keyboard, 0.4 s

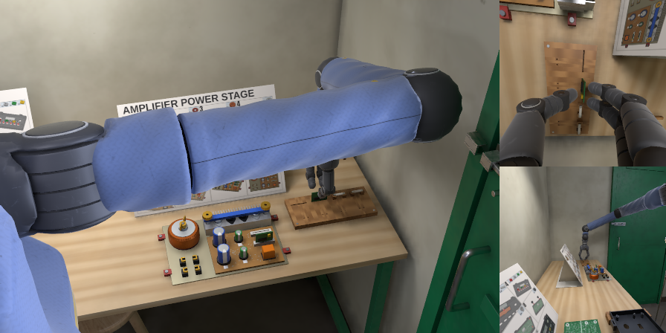R 182 1113 1213, -2 100 6, -23 -6 97, 17, tips 0 -21 176, 15 19 178, -15 19 178. Base. Camera 1180, 0 65 76, 100 1 0

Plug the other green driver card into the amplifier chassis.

> f15 s1
